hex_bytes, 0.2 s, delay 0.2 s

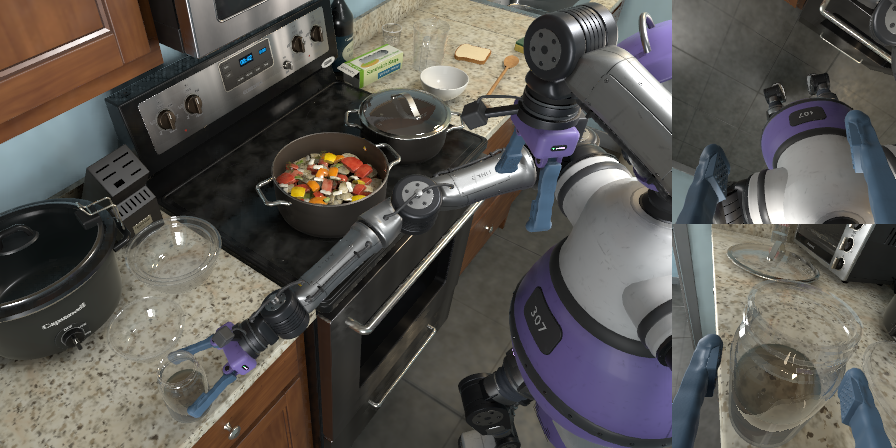R -268 863 479, -82 35 -45, -48 0 88, 100. L 242 475 537, 0 100 0, -13 0 99, 100. Camera 922, -1 70 71, 100 1 0

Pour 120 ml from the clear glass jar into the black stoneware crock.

800801800800800800000800800800800800800000
